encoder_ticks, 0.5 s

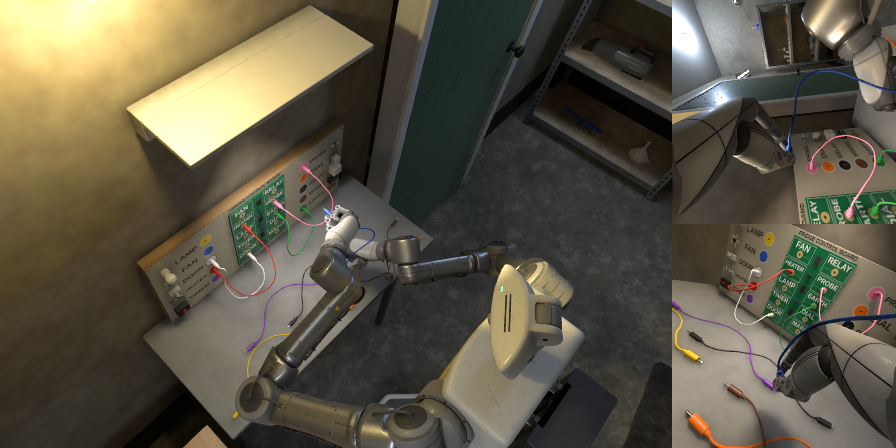R joints 20 37 -45 127 9 -65 53, 564 -102 95, 20 25 -95, 92 27 27, 0, tips 16 38 134, 17 60 135, 7 47 70, -11 45 61. L joints 52 32 -49 127 24 -52 -19, 613 -72 356, 85 -28 -45, 19 95 -23, 0, tips 17 -39 135, 17 -62 136, 7 -48 67, -12 -47 60. Torso joints 808. Base. Camera 113 529 1492, 35 -43 -83, -72 -69 6
2271,2474,1537,3494,2148,1314,2654,0,16,38,134,17,60,135,7,47,70,-11,45,61,2641,2416,1493,3498,2324,1457,1827,0,17,-39,135,17,-62,136,7,-48,67,-12,-47,60,808,0,0,2048

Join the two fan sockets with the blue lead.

2321,2458,1469,3501,2014,1367,2558,0,18,56,127,20,42,128,7,48,67,-11,46,60,2512,2510,1552,3557,2310,1541,1827,0,21,-50,132,18,-52,132,7,-48,67,-12,-47,61,808,0,0,2048
